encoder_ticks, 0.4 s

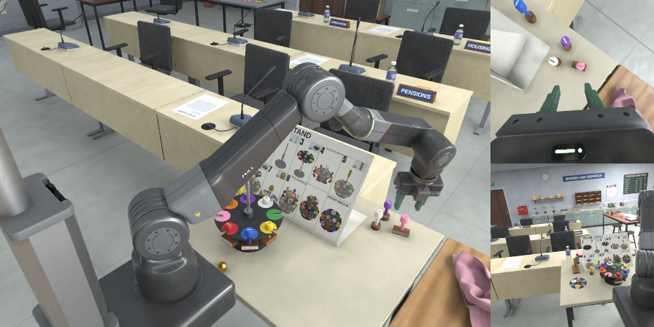R joints 25 62 47 13 66 -70, 685 -309 152, 16 15 -97, 64 -77 -1, 48. Torso joints 524. Base. Camera -223 -562 850, 59 59 -55, 70 -71 -2
2331,2754,2583,2196,2803,1257,48,524,0,0,2048

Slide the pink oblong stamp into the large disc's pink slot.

2302,2840,2509,2195,2750,1389,48,524,0,0,2048
